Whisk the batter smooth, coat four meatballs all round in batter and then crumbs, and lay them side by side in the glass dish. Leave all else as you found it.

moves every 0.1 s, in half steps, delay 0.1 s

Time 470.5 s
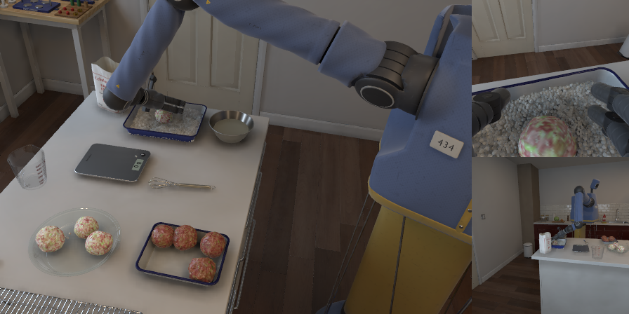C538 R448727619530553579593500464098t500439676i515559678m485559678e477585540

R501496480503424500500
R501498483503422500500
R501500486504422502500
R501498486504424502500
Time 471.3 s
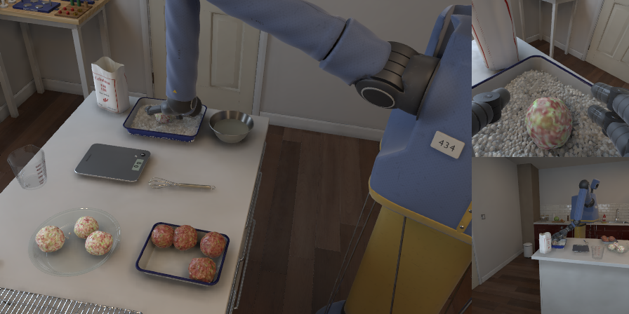C538 R445727613451549572583500556098t500439676i515559678m485559678e477573528

hold
R503498500500498500500
hold
hold
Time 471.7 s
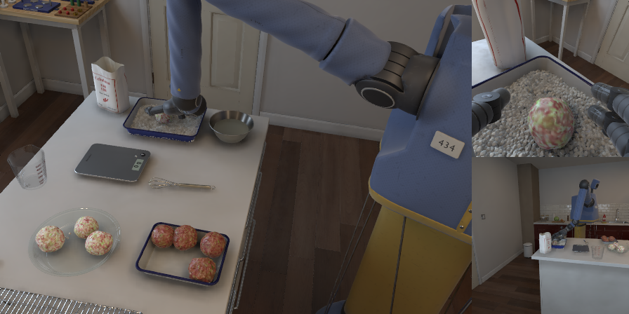C538 R445727613448548571581500559098t500439676i515559678m485559678e476573528

hold
hold
R503498503
R504498504
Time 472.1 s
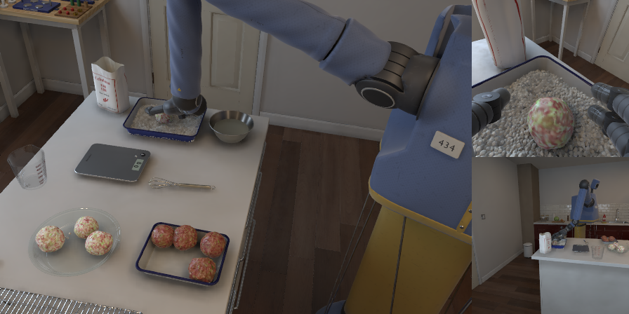C538 R445727613448548571581500559098t500439676i515559678m485559678e476573528

hold
hold
hold
hold
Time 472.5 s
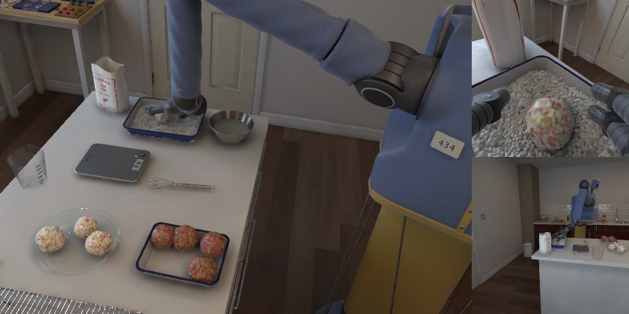C538 R445727614448548571581500559098t500439676i515559678m485559678e476573529

hold
hold
hold
hold
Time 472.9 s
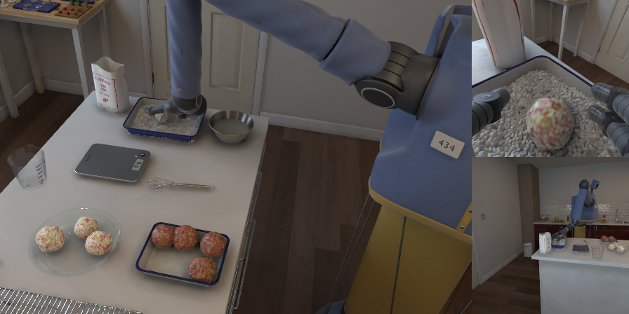C538 R445727614448548571581500559098t500439676i515559678m485559678e476573529

hold
hold
hold
hold
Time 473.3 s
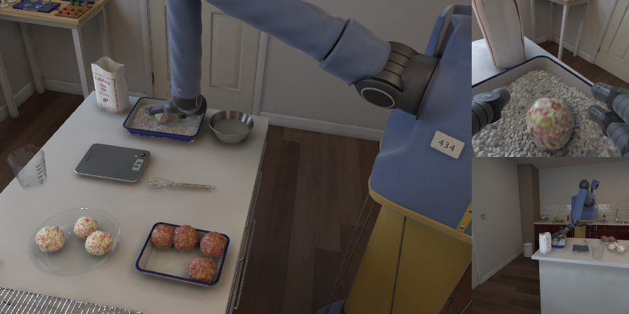C538 R445727614448548571581500559098t500439676i515559678m485559678e476573529

R506508497t500510500i500492499m500492499
R507520493t500514500i500489499m500489499e494530514
R507532493503500503500i500488500m500489500
R504538496t500511500i500488500m500488500
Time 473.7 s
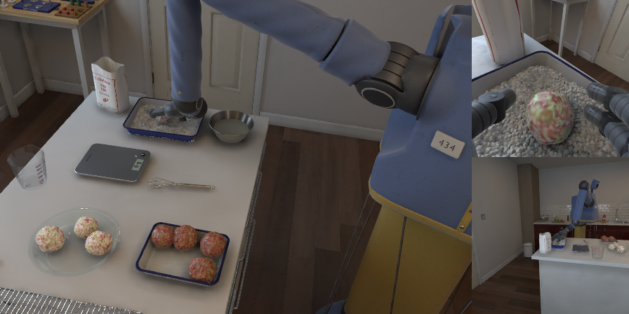C538 R446731613448548571581500559077t500451676i515550678m485550678e476578531

R504538499503500503500t500511500i500488500m500488500
R504524502504500502500t500511500i500488500m500488500
R504510499t500512500i500488500m500488500
R504502499t500502500i500495500m500493500
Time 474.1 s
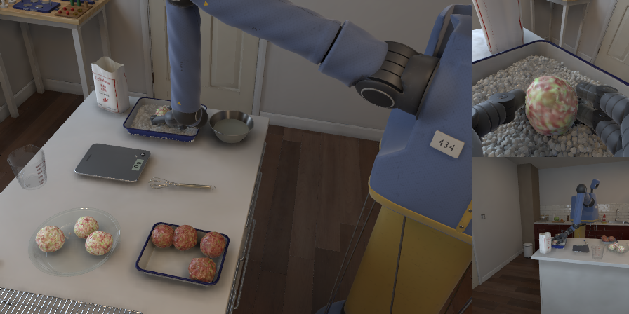C538 R446737613448545572581499559056t500461677i515537678m485540678e475585536

Rt500504500i500498500m500497500
Rt500506499i500497499m500496499
hold
hold
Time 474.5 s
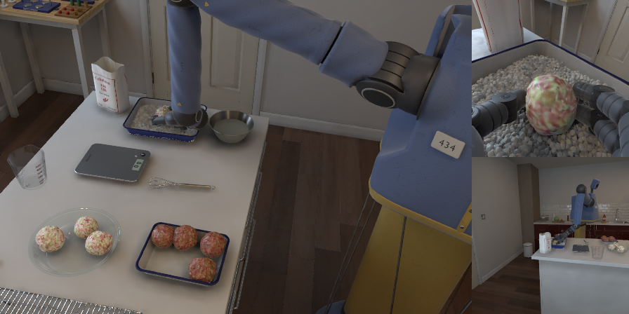C538 R446738613448545572581499559053t500462677i515536678m485539678e475585537

Rt500505499
hold
hold
hold
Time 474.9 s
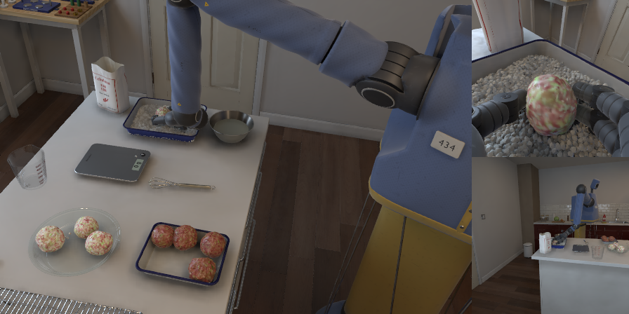C538 R446738613448545572581499559052t500463677i515536678m485539678e475585537

hold
R501498499497502500500
R503496497490504495500
R504494496482506489500
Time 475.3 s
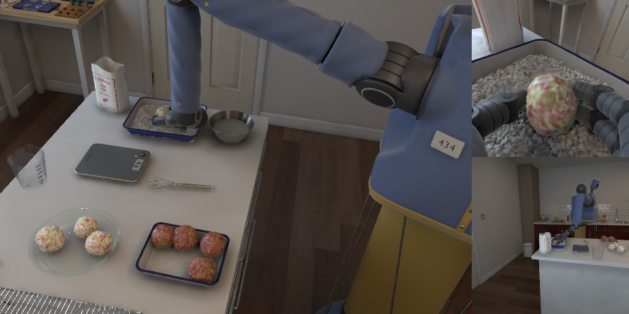C538 R446738612449548572581500558052t500463677i515536678m485539678e476583535

R504492493471508481500
R503492492460510474500
R505490490450514470500
R505490490445516467500
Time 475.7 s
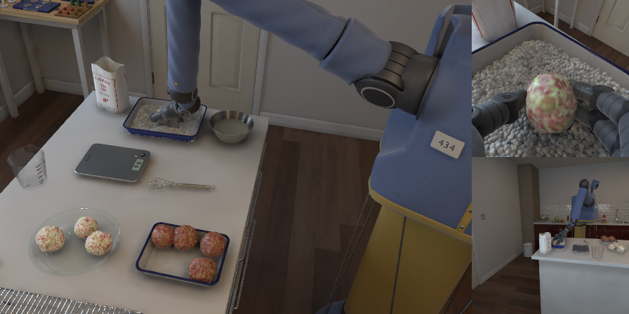C538 R447737611465572559586500551052t500463677i515535677m485539678e479567527

R505490490439516467500
R504492493435516468500
R506494495433516469500
R507496493433516472500e522528591
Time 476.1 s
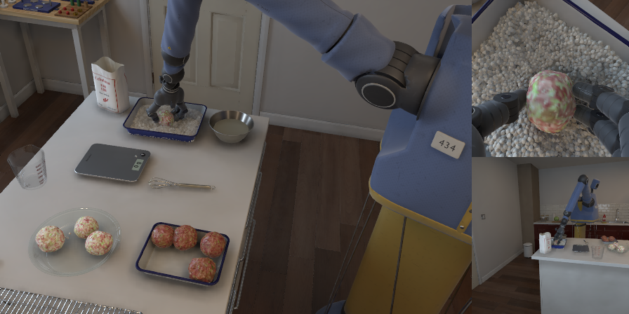C538 R448736608490597524592500540051t500463677i515535677m485538678e485558535

R509498495440514477500e514550588
R509500497451512483500e513558584
R509502497461510487500e517558586
R507502496464510487500
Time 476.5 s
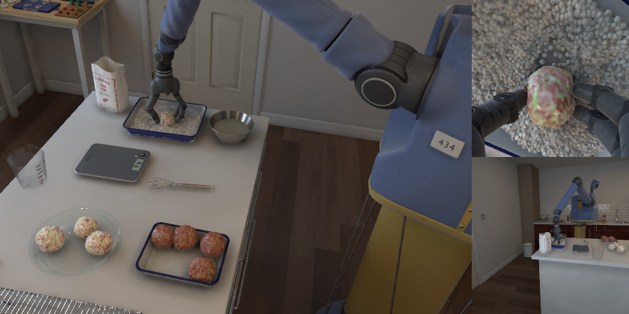C538 R449736606504599488595500532051t500463677i515535677m485538678e489565551

R506504497469508490500
R507506499476506495500
R506504497480506496500
R504504496482506495500
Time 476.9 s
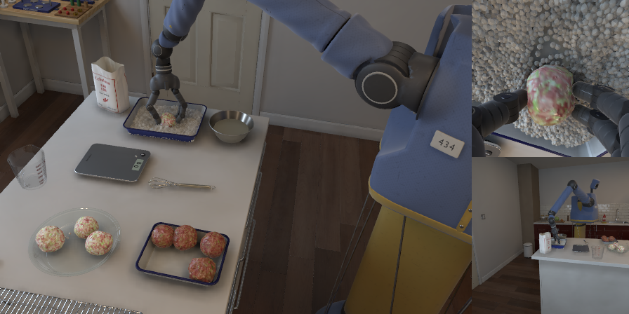C538 R450736605508595470596500528051t500463677i515535677m485537678e493572563

R503506497483506497500m500497500
R503506497483506497500
R504506496485506495500
R504506496483506494500
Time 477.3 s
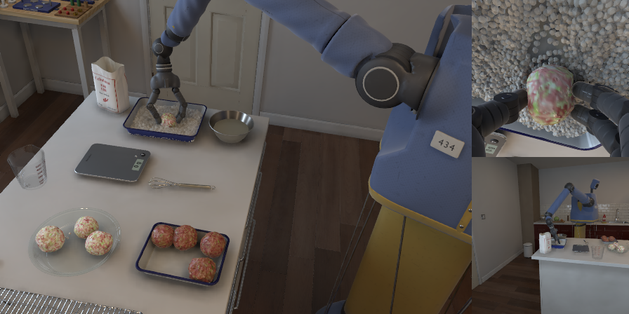C538 R451736605510590458597500525050t500463677i515535677m485536678e496579571

R503504494483506497500i500497500
R503506494487506498500
R503506494490504498500
R503504494490504498500
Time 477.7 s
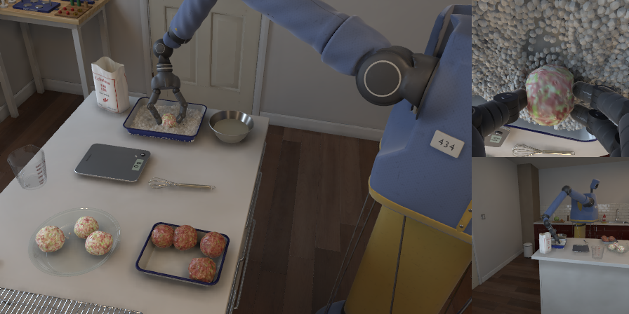C538 R451736604511586449598500522050t500463677i515535677m485536678e500585578

R502502493490504498500
R502502493490504498500
R502504493490504498500t500505499
R502504493490504498500e520554536
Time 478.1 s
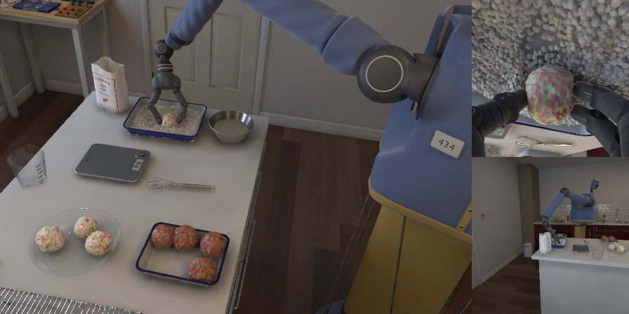C538 R452736604512581443598500521050t500463677i515535677m485536678e504591585

R502504493490504498500
R500504492492504497500
R500502492492504497500
R500502492490504498500
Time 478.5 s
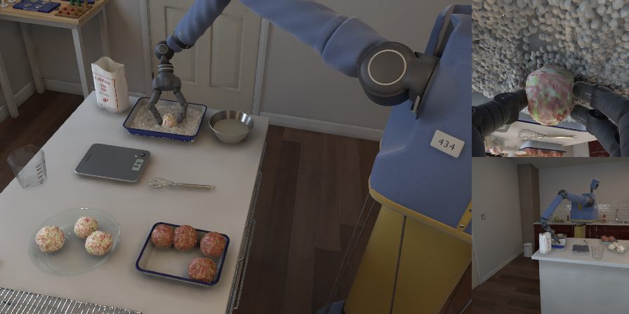C538 R452736604512577438598500519049t500464676i515535677m485536678e508596591

R500502492492506500500e542538548
R500504492490506498500
R502502490489504497500e552542550
R502504490487504498500e552548547
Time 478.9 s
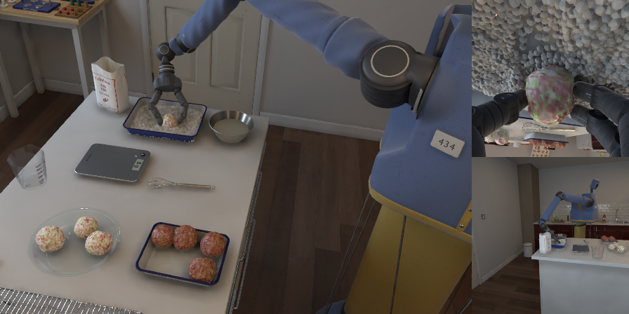C538 R452737603512572431599500517049t500464676i515535677m485536678e517601599

R502502493487506498500e551548543
hold
R497500491497502500500
R497500491
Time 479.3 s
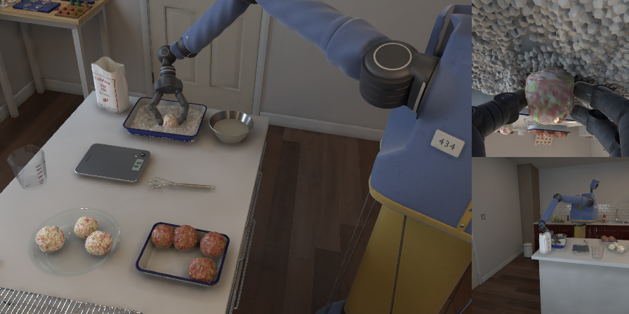C538 R453737603511567426599500515049t500464676i515535677m485536678e524605605

hold
hold
hold
hold
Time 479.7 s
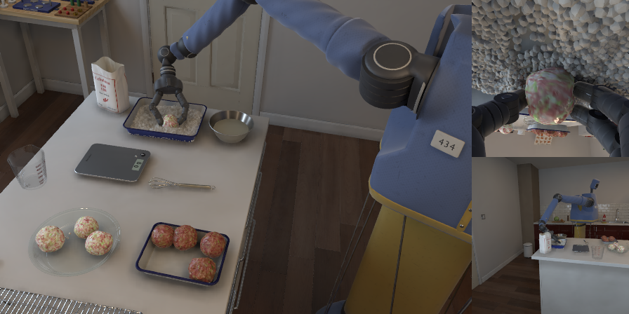C538 R453737603511567426599500515049t500464676i515535677m485536678e524605605

hold
hold
hold
hold
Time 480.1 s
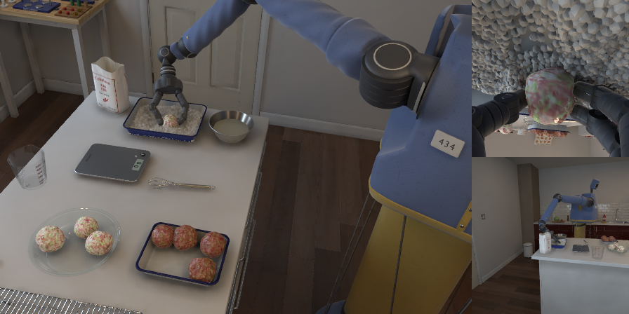C538 R453737603511567426599500515049t500464676i515535677m485536678e524605605

hold
hold
hold
hold
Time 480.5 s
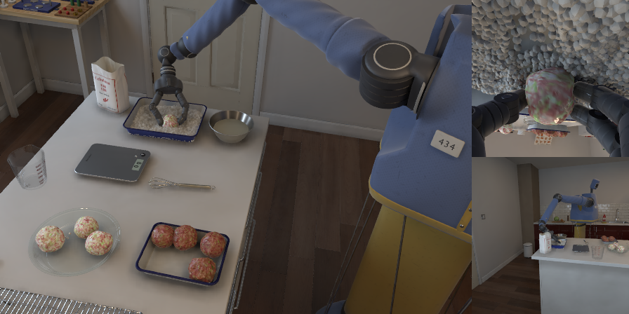C538 R453737603511567426599500515049t500464676i515535677m485536678e524605605

hold
hold
hold
hold
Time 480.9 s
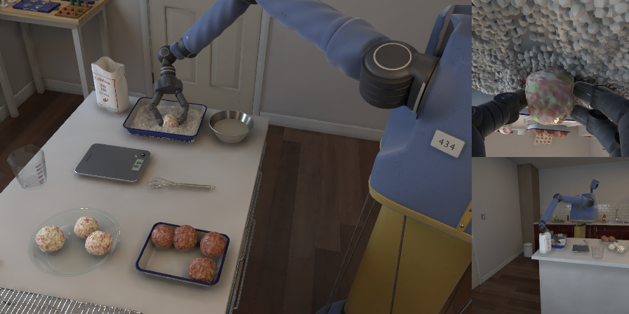C538 R453737603511567426599500515049t500464676i515535677m485536678e524605605

hold
hold
hold
hold
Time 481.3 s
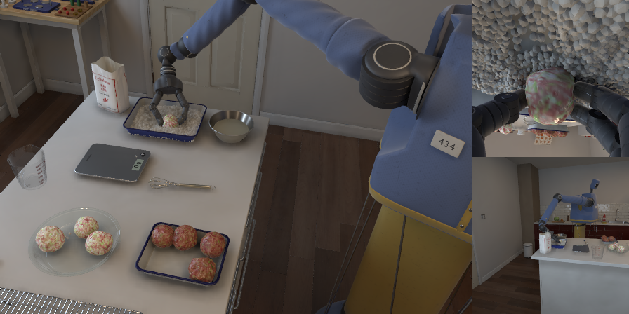C538 R453737603511567426599500515049t500464676i515535677m485536678e524605605

hold
hold
hold
hold
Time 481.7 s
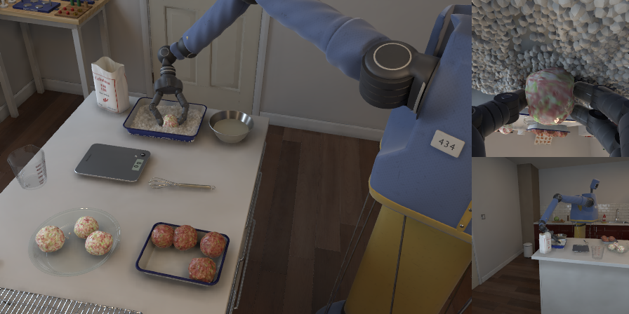C538 R453737603511567426599500515049t500464676i515535677m485536678e524605605

hold
hold
hold
hold
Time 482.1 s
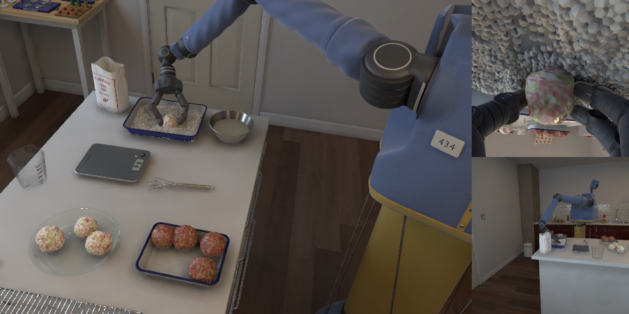C538 R453737603511567426599500515049t500464676i515535677m485536678e524605605

hold
hold
hold
hold
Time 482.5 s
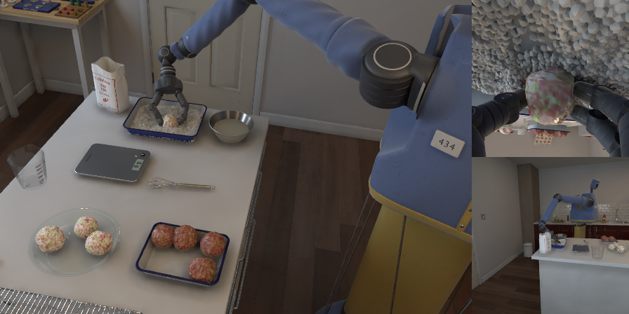C538 R453737603511567426599500515049t500464676i515535677m485536678e524605605

hold
hold
hold
hold
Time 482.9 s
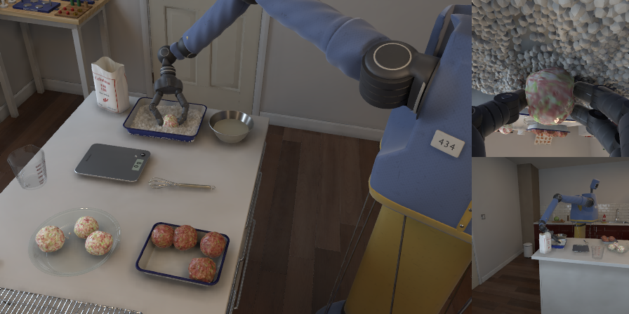C538 R453737603511567426599500515049t500464676i515535677m485536678e524605605

hold
hold
hold
hold
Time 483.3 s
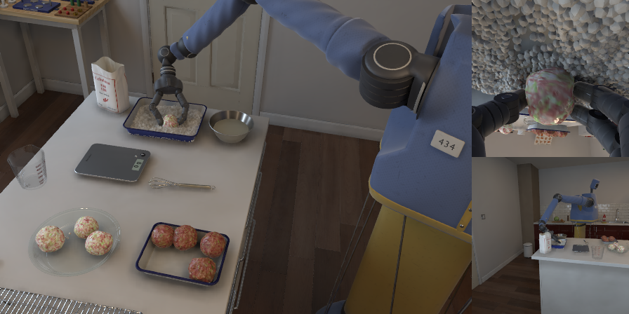C538 R453737603511567426599500515049t500464676i515535677m485536678e524605605

hold
hold
hold
hold
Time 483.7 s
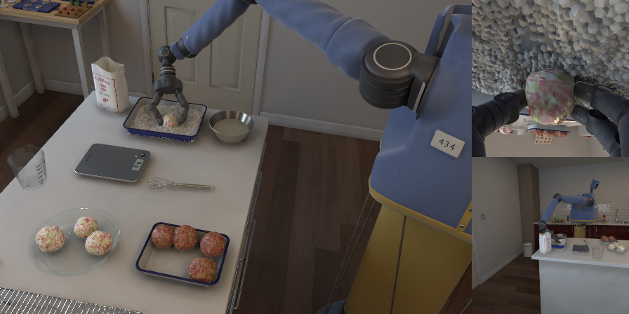C538 R453737603511567426599500515049t500464676i515535677m485536678e524605605

hold
hold
hold
hold
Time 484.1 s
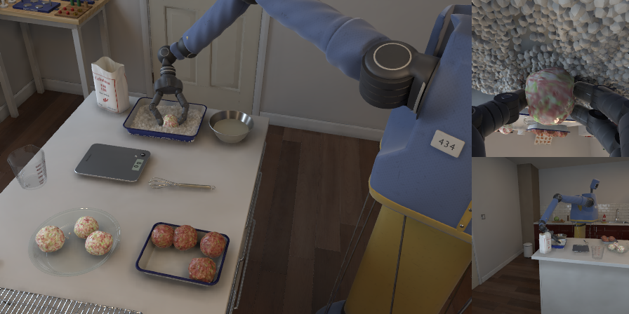C538 R453737603511567426599500515049t500464676i515535677m485536678e524605605

hold
hold
hold
hold
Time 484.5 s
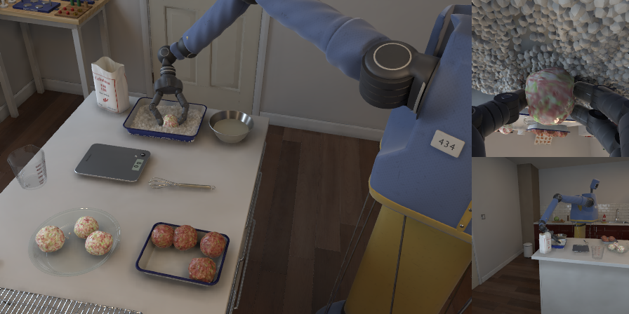C538 R453737603511567426599500515049t500464676i515535677m485536678e524605605

hold
hold
hold
hold
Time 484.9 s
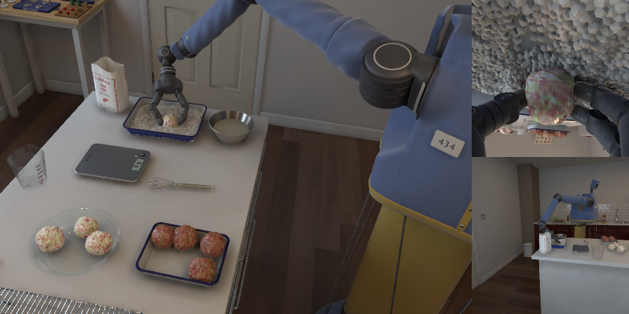C538 R453737603511567426599500515049t500464676i515535677m485536678e524605605

hold
hold
hold
hold
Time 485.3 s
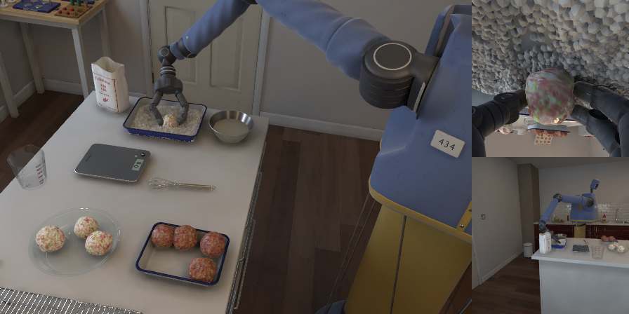C538 R453737603511567426599500515049t500464676i515535677m485536678e524605605

hold
hold
hold
hold
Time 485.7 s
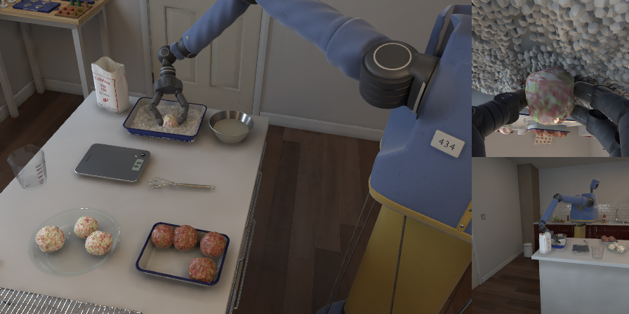C538 R453737603511567426599500515049t500464676i515535677m485536678e524605605

hold
hold
hold
hold
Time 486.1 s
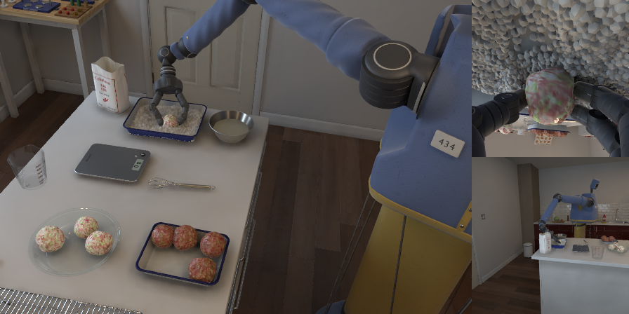C538 R453737603511567426599500515049t500464676i515535677m485536678e524605605

hold
hold
hold
hold
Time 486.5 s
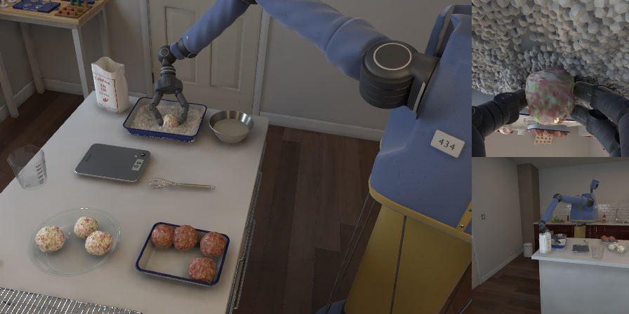C538 R453737603511567426599500515049t500464676i515535677m485536678e524605605

hold
hold
hold
hold
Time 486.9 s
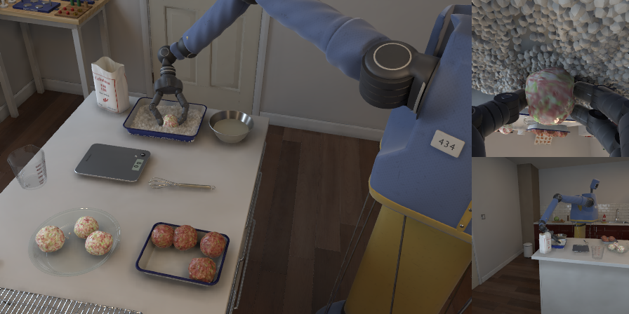C538 R453737603511567426599500515049t500464676i515535677m485536678e524605605

hold
hold
hold
hold
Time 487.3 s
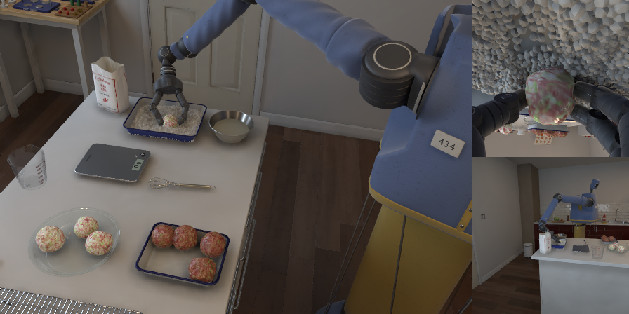C538 R453737603511567426599500515049t500464676i515535677m485536678e524605605

hold
hold
hold
hold
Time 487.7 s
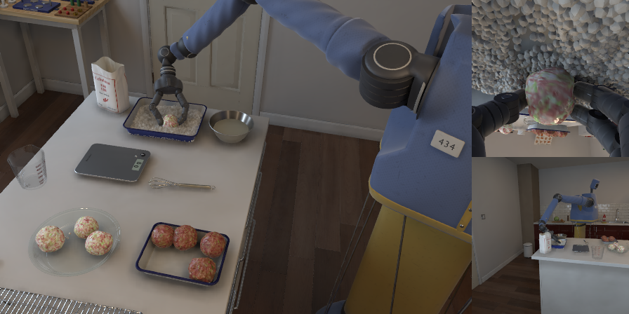C538 R453737603511567426599500515049t500464676i515535677m485536678e524605605

hold
hold
hold
hold
